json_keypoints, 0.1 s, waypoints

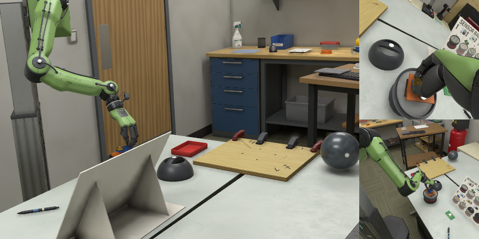R 309 -463 883, 0 3 -100, 44 -90 -3, 18, tips 17 29 124, 23 62 124, 6 62 124, -10 41 59. Base. Camera 132 -2298 1446, 20 95 -25, 97 -22 -5
{"arm": {"points": [309.0, -466.4, 1003.4, 300.7, -446.0, 883.9, 317.0, -479.9, 882.9], "thumb": [17.0, 29.3, 124.3], "index": [23.2, 61.7, 124.4], "middle": [6.1, 62.1, 124.4], "ring": [-10.2, 41.4, 58.8]}, "base": [0.0, 0.0, 0.000]}

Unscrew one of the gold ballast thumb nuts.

{"arm": {"points": [308.9, -463.1, 1003.5, 300.9, -456.5, 883.4, 316.3, -473.5, 883.7], "thumb": [14.3, 43.0, 120.4], "index": [22.5, 60.2, 124.1], "middle": [5.5, 58.4, 122.8], "ring": [-10.2, 42.0, 56.6]}}
